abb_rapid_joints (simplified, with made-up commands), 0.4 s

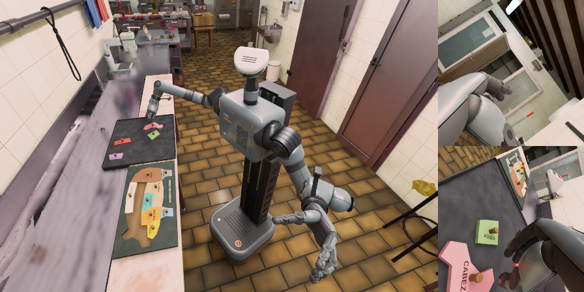R joints -28 50 55 89 99 -87 -103, 310 -679 87, 45 -22 -87, 53 85 6, 25, tips 16 26 124, 25 67 125, 6 68 125, -13 40 66. L joints -17 24 66 137 -129 43 -93, 396 504 437, 97 -18 17, -16 -98 -12, 96, tips 17 13 122, 29 -106 123, 6 -107 125, -18 -107 121. Torso joints 710. Base. Camera 638 558 874, -45 -60 -66, -80 60 -1
T_ROB_R: MoveAbsJ [-27.7,50.4,55.2,89.3,98.8,-86.9,-102.5], v10, fine, tool0;
T_ROB_R: g_MoveTo 25.4;
T_ROB_R: Set_thumb [16.2,25.7,123.9];
T_ROB_R: Set_index [25.4,67.3,125.1];
T_ROB_R: Set_middle [5.6,67.9,124.6];
T_ROB_R: Set_ring [-13.1,40.3,66.3];
T_ROB_L: MoveAbsJ [-16.6,24.2,65.7,137.0,-128.5,42.5,-92.9], v10, fine, tool0;
T_ROB_L: g_MoveTo 96.0;
T_ROB_L: Set_thumb [16.8,12.6,122.0];
T_ROB_L: Set_index [29.1,-106.0,123.5];
T_ROB_L: Set_middle [5.6,-106.9,124.6];
T_ROB_L: Set_ring [-18.0,-107.0,121.0];
Set_torso [710.1];
Set_base [0.0,0.0,0.0];

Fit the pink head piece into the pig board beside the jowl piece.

T_ROB_R: MoveAbsJ [-26.6,50.6,54.7,83.8,98.3,-87.3,-107.0], v80, fine, tool0;
T_ROB_R: g_MoveTo 25.2;
T_ROB_R: Set_thumb [16.3,25.7,123.9];
T_ROB_R: Set_index [25.2,66.9,125.0];
T_ROB_R: Set_ring [-13.3,40.4,65.7];
T_ROB_L: MoveAbsJ [-16.6,24.2,65.7,137.0,-128.6,42.6,-92.9], v10, fine, tool0;
